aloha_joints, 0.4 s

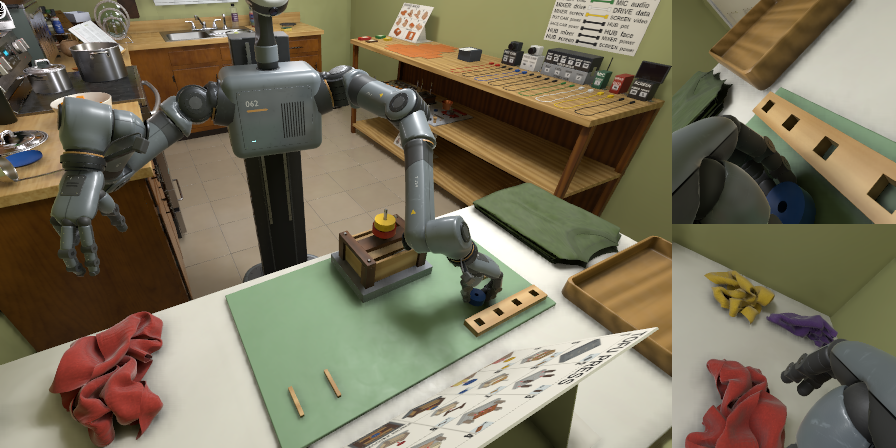R joints 24 60 3 117 46 -101 42, 558 -402 253, 0 0 -100, 94 -34 0, 96, tips 16 -12 122, 29 106 123, 6 107 124, -13 40 66. L joints 89 37 -121 55 89 -73 123, 716 346 26, 0 1 -100, -9 -100 -1, 33, tips 17 -22 123, 26 -71 125, 6 -71 124, -14 -42 56. Torso joints 615. Camera 1155 -154 672, -76 25 -60, 31 95 0
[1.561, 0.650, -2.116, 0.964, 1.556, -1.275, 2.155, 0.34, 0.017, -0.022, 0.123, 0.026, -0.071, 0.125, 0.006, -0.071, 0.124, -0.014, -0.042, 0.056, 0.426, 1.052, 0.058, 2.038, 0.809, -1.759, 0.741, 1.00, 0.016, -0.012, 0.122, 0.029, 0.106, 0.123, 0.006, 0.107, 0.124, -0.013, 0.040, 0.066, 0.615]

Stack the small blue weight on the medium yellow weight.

[1.647, 0.713, -2.145, 1.097, 1.565, -1.285, 2.178, 0.18, 0.020, -0.048, 0.115, 0.025, -0.055, 0.121, 0.006, -0.060, 0.120, -0.013, -0.042, 0.056, 0.419, 1.051, 0.063, 2.042, 0.809, -1.758, 0.741, 1.00, 0.017, -0.012, 0.122, 0.029, 0.105, 0.124, 0.006, 0.107, 0.124, -0.013, 0.040, 0.066, 0.615]
